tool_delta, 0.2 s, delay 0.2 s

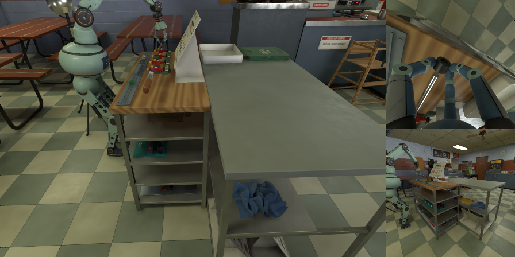R -242 415 1910, 17 99 3, 99 -17 2, 18, tips 0 -40 146, 7 1 147, -4 0 147. Base. Camera 1332, 0 56 83, 100 0 0

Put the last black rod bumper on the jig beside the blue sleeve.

R483499500500500500502t500510498i484494491m516493490
